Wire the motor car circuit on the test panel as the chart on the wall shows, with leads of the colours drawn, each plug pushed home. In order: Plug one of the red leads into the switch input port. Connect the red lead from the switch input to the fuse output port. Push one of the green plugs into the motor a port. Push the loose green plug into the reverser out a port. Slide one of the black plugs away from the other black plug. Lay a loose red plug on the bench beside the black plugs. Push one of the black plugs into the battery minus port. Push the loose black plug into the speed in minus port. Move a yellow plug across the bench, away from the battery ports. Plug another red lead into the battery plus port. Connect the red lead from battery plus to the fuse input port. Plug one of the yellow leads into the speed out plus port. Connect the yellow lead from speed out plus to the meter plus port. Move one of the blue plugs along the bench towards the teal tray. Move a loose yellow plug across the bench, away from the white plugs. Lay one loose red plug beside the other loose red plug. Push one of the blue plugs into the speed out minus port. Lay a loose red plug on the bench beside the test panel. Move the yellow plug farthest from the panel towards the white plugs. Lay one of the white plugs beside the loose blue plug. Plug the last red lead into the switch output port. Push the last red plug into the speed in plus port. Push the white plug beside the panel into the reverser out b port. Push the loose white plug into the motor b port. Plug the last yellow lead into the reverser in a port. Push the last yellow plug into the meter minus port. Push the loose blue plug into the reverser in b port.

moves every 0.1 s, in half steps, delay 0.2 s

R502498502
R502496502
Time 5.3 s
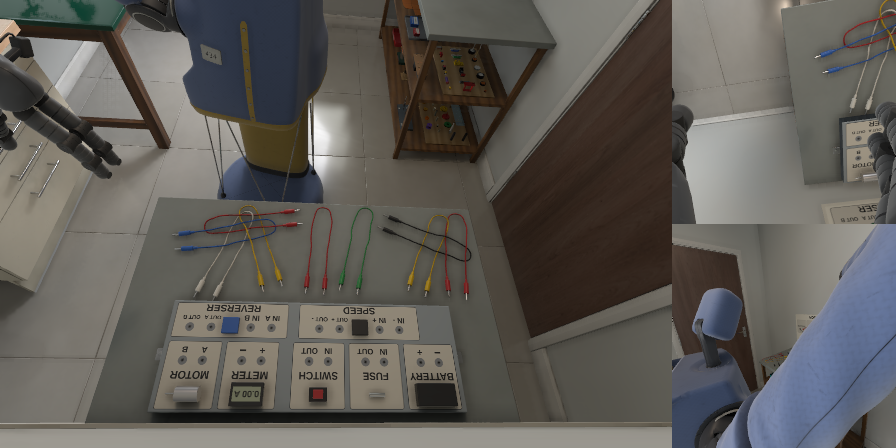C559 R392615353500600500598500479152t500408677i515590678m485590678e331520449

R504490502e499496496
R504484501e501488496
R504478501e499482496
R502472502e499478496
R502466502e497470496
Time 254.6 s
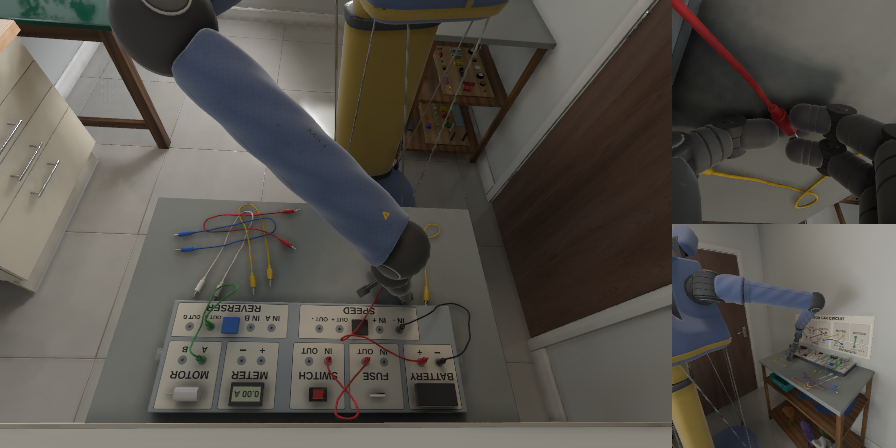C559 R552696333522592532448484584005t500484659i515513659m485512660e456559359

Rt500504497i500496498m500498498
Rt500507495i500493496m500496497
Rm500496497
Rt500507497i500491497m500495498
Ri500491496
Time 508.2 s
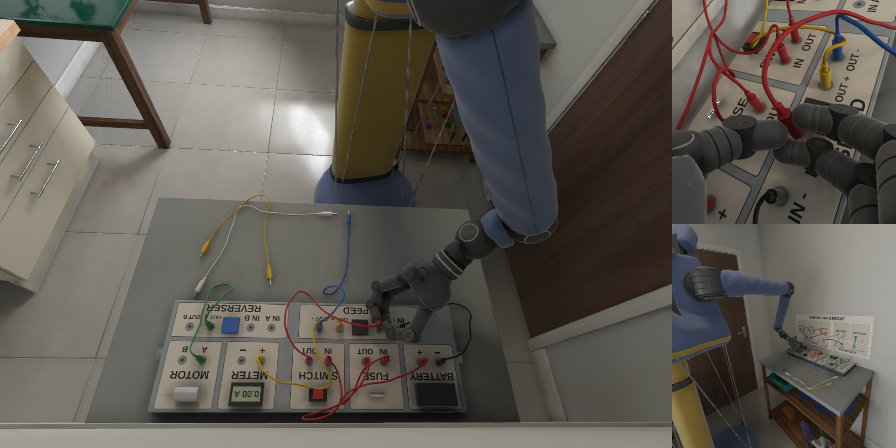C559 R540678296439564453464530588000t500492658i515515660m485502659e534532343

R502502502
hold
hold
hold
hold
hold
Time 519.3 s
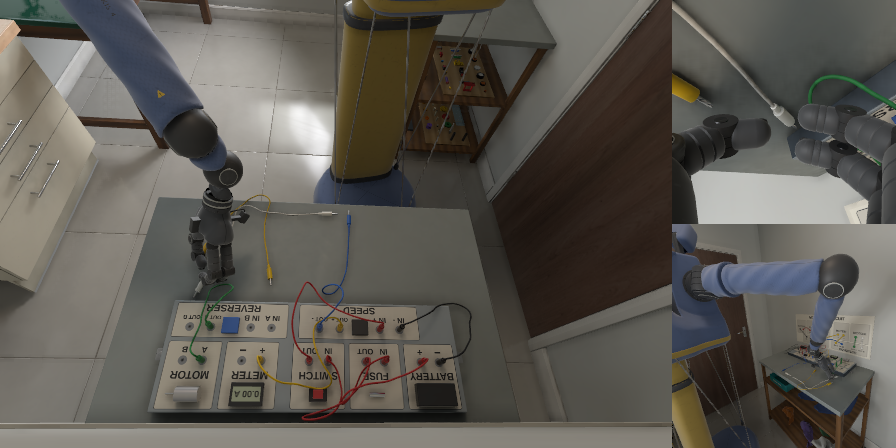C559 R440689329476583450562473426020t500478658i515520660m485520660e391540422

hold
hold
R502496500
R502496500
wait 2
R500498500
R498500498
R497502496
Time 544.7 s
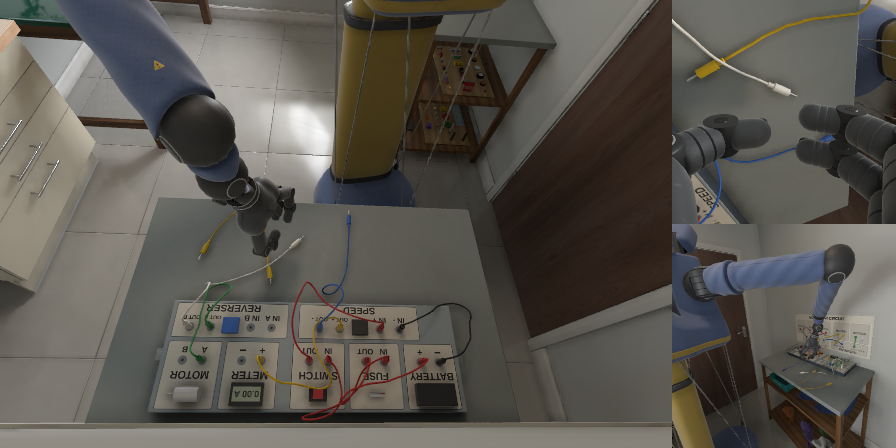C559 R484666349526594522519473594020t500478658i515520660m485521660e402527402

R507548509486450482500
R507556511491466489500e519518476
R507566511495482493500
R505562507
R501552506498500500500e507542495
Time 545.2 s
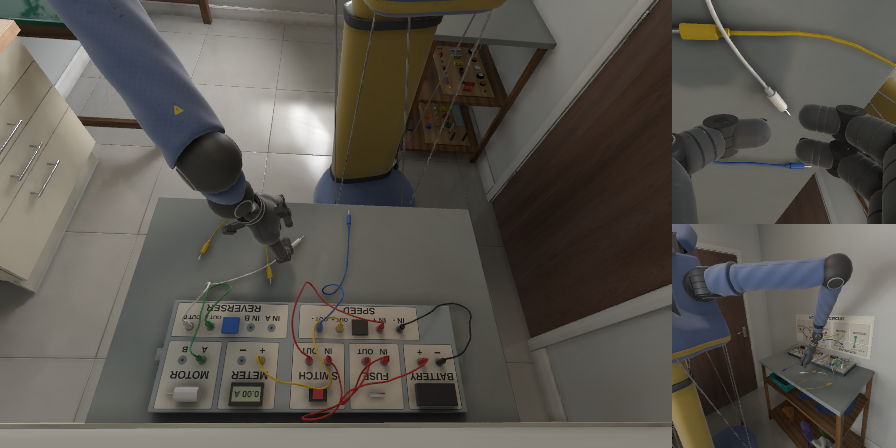C559 R486681352529592525474483595020t500478658i515520660m485521660e405531397

R499526504e502530500
R499506504e499514504
hold
hold
hold
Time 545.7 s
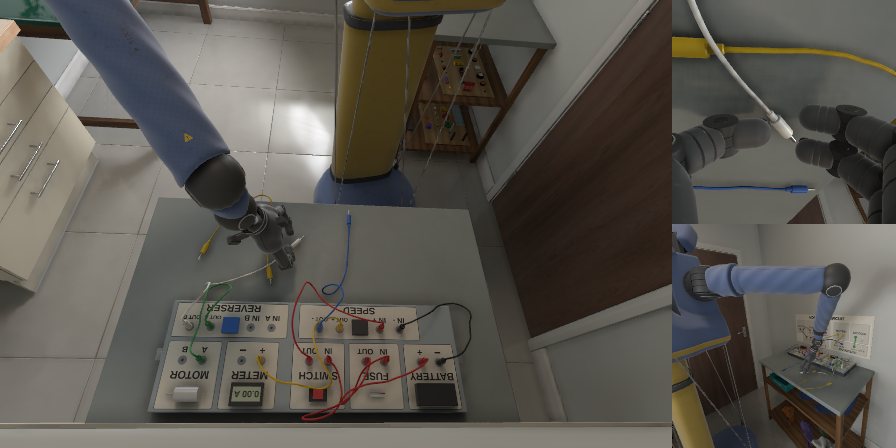C559 R487691352530592524473484595020t500478658i515520660m485521660e407538395

hold
hold
R500494500
hold
hold
R502498502
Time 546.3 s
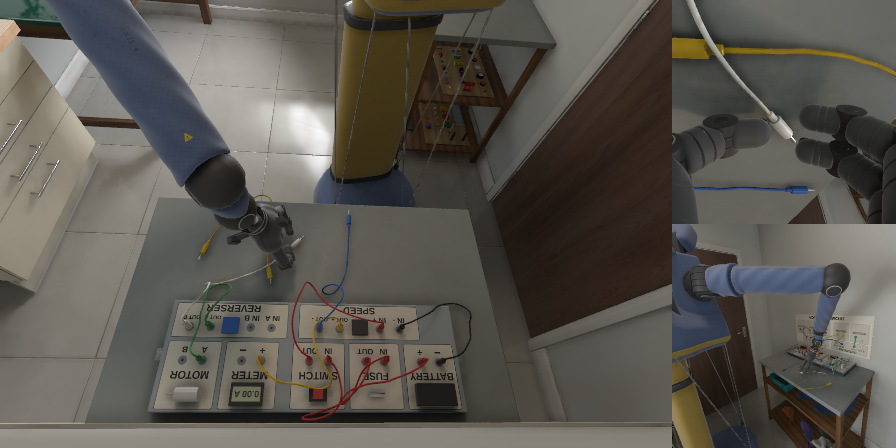C559 R487691352530592524473484595020t500478658i515520660m485521660e407538395

hold
R504498502
R508500503
R511502506
R511504506
R509504505
R509502505
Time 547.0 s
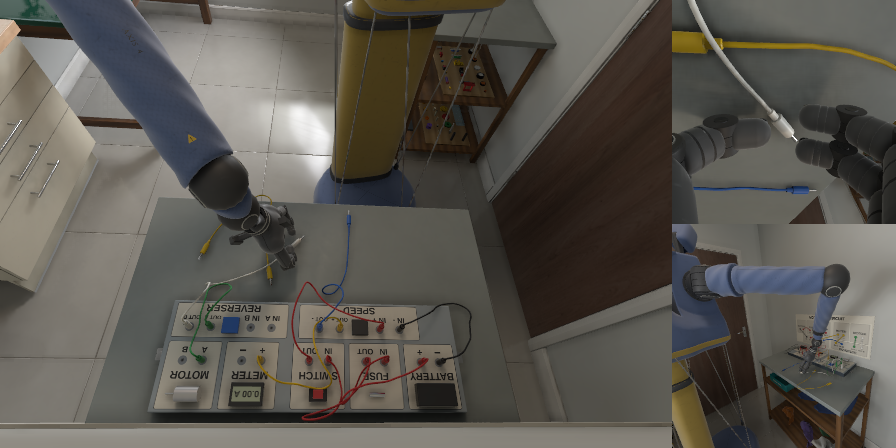C559 R488692352530592524473484595020t500478658i515520660m485521660e408539395

R511502506
R511504506
R512504504
R512502504
R510504503
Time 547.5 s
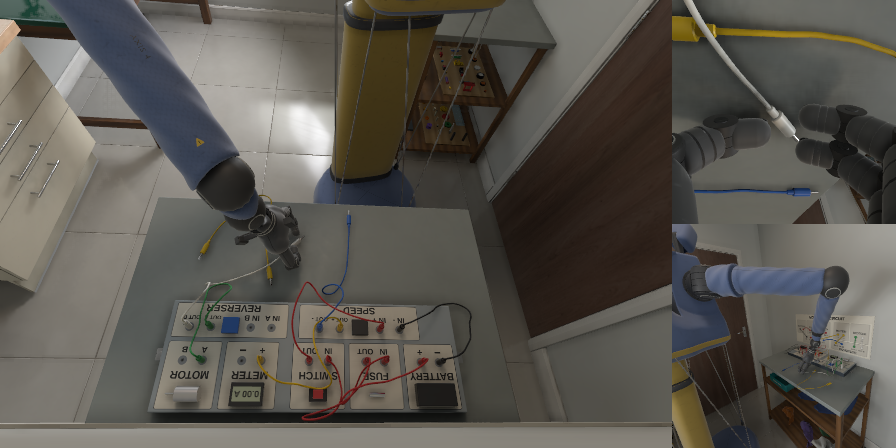C559 R490693353530592524473484595020t500478658i515520660m485521660e409540394

R507506505
R505506505
R503506504
R503508504
R502496502
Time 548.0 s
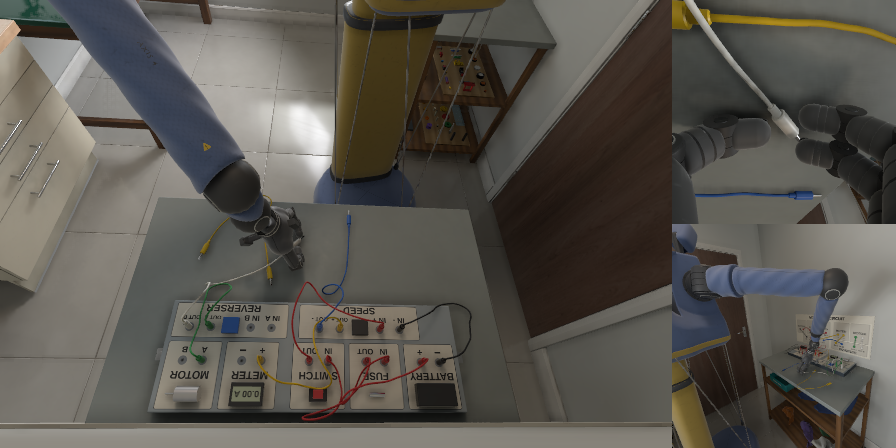C559 R492696354530592524473484595020t500478658i515520660m485521660e410541392

Rt500499501
R500498502
hold
hold
hold
Rt500501500i500498500m500499500
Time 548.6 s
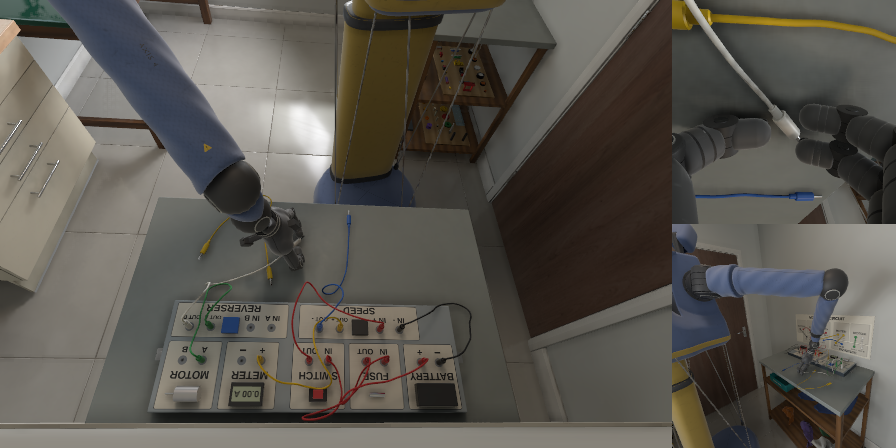C559 R492696354530592524473484595020t500478658i515521660m485521660e410542392

Rt500505500i500495500m500495500
R501498504i500495500
Ri500495500m500495500
Rt500503500i500495500m500495500
Rt500503500i500495500m500500501
Rt500503500i500495500m500501500
Rt500504500i500496501
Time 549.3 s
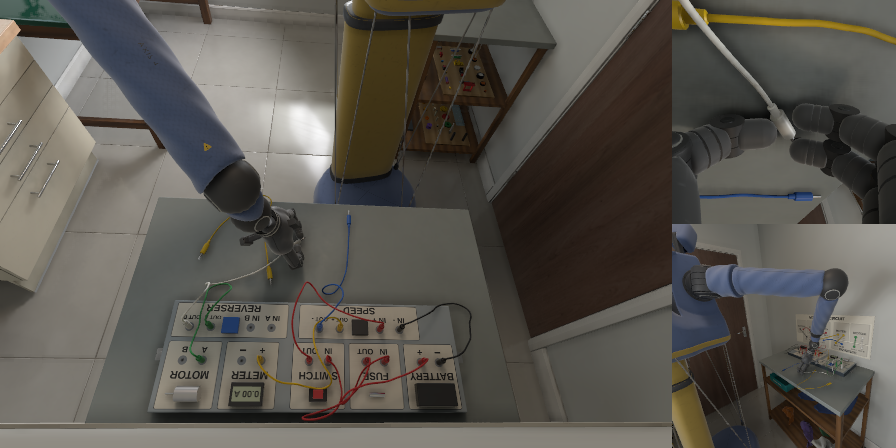C559 R492696354530592524473484595009t500483658i515515660m485515660e410542392

Rt500504500i500496500
Rt500501498i500499499m500497499
Rt500504496i500496497m500494497
Rt500508494i500493496m500491496
Rm500493497
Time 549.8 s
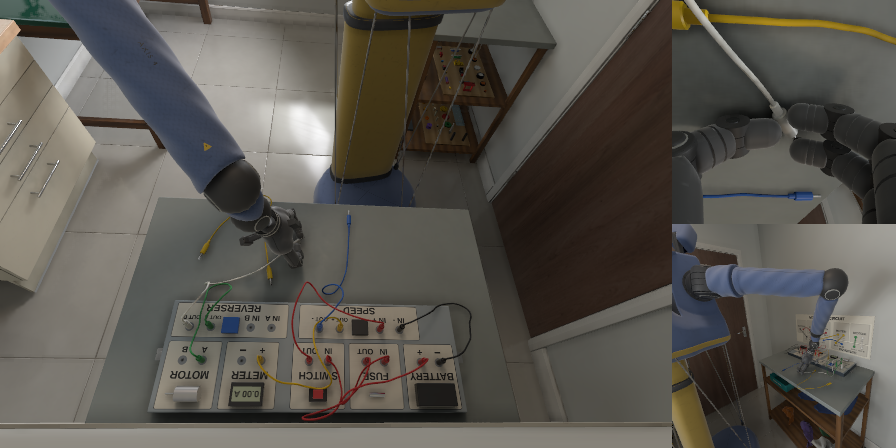C559 R492695354530592524473484595005t500486659i515512660m485516660e410542392

Rt500509495i500492497m500495498
Rm500497499
R500494502i500491496
R500486500t500509495i500490496m500497499
R500476498
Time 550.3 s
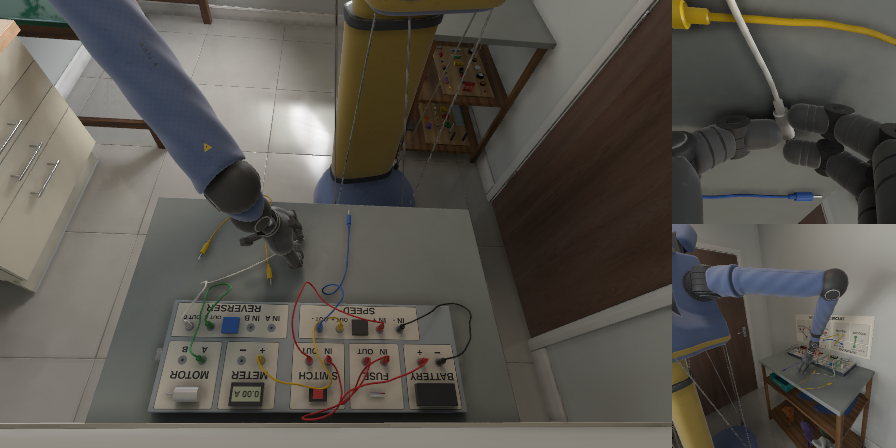C559 R492696354530592524473484595002t500487658i515512659m485510658e410542392

R498468498t500507496i500491496m500498500
R498462498t500506496i500492496m500499500
R500456498
R500466500
hold
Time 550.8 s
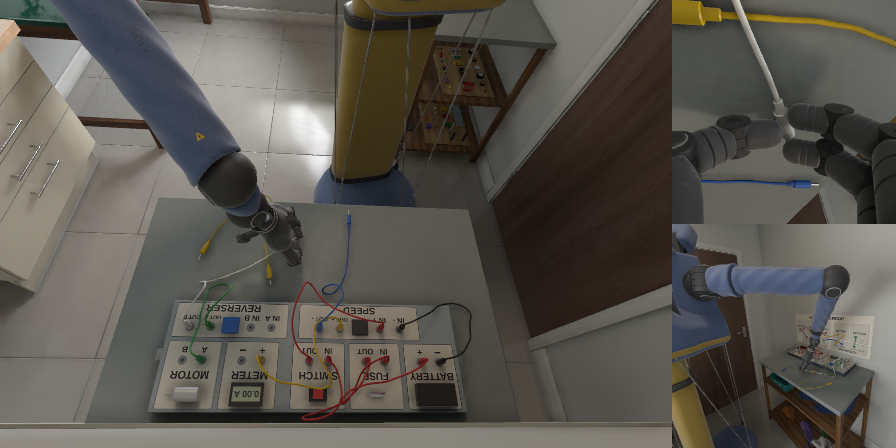C559 R492691353530592524473484595001t500487659i515512660m485510659e408539395

R502496502
hold
hold
R502496502
R502498502500498500500
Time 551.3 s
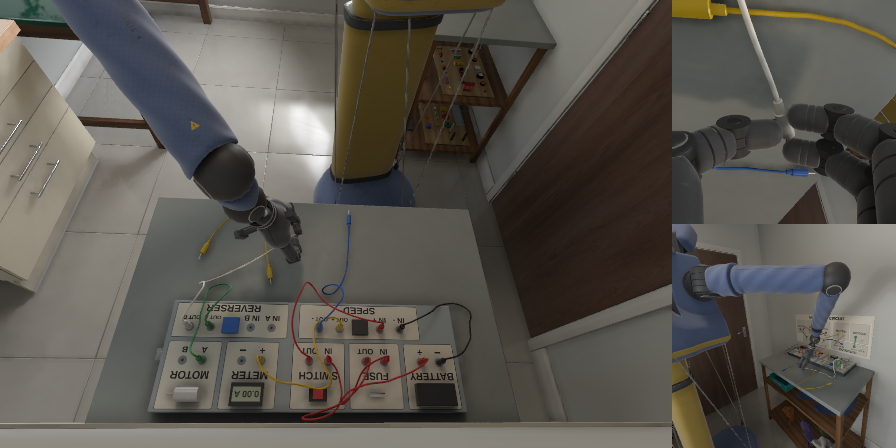C559 R491686353530592524473484595001t500487659i515512660m485510659e407538396

R502502502498494500500
R503506504496492501500
R503508504496492501500
R503508504496490499500
R501508504496490499500
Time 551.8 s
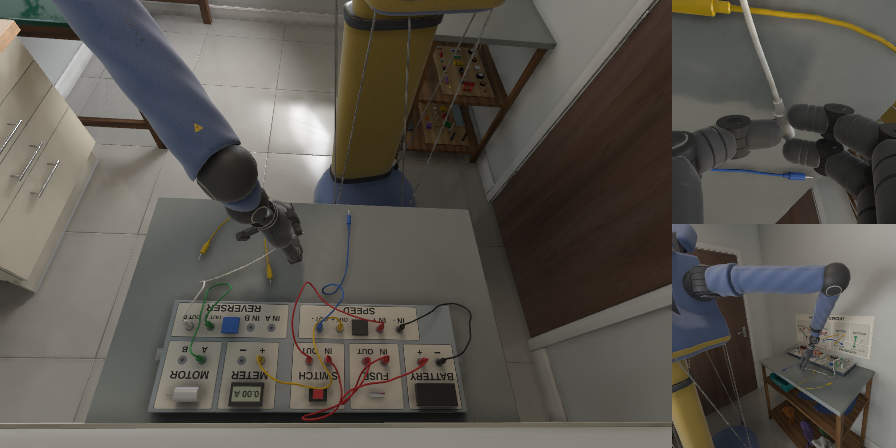C559 R492687353528593524469485594001t500487659i515512660m485510659e408538395

R501508504496490501500
R503508506494490501500
R503508506494490501500
R503506504496490501500i500491496m500500501e509500489
R503506504496490499500
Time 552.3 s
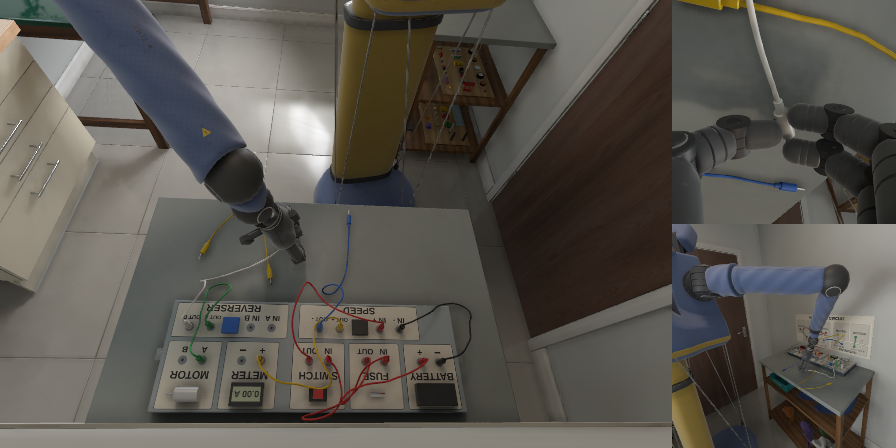C559 R492690354526594522460489591001t500487659i515512660m485510659e409539394

R504508502496490499500
R501508504496490501500
R503508504496490501500
R503508506496492499500
R501508506496494499500
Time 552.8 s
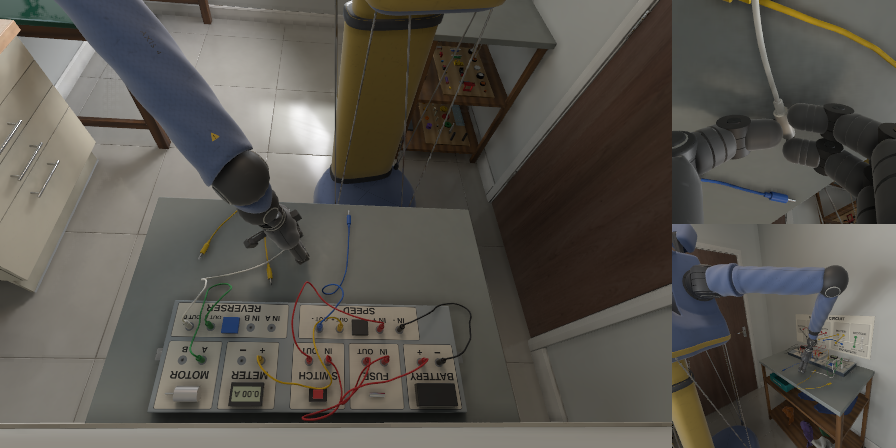C559 R492693354523595521451492587001t500487659i515512660m485510660e411539392

R499506504
R502506502
R502506500
R502506500
R502496502t500507495i500491495m500499499
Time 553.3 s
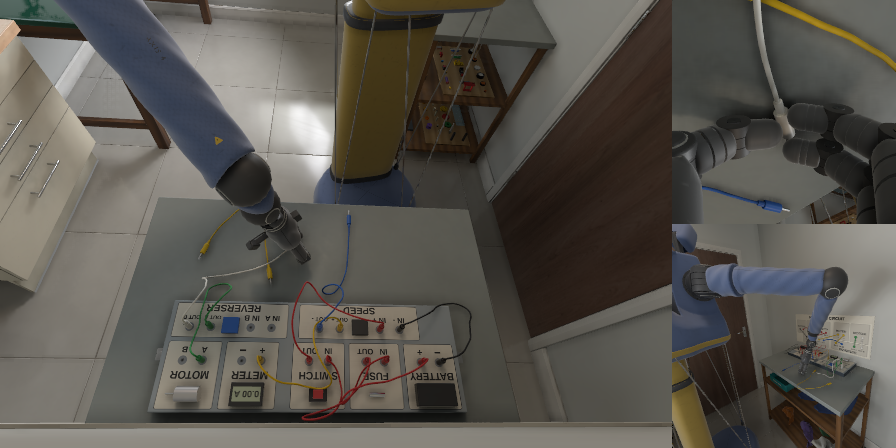C559 R492696355523595521448494585001t500487659i515512660m485510660e411540391

hold
Ri500490495
hold
hold
hold
